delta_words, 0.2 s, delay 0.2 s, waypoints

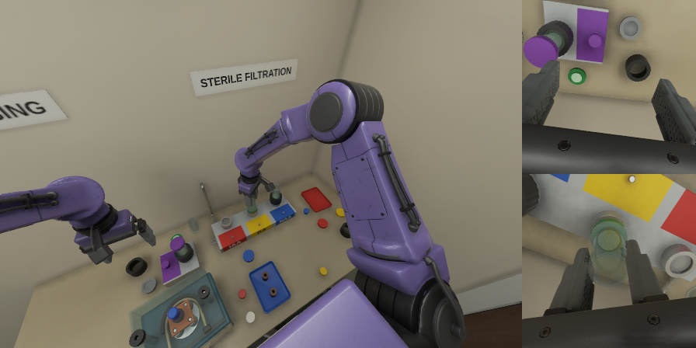R -39 564 444, 0 100 -1, -44 -1 -90, 34. L -349 463 202, 0 100 0, -90 0 -43, 94. Base. Camera 696, 0 69 73, 100 0 0

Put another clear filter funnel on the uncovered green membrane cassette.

R right 0 open 14 L right 1 B500500500
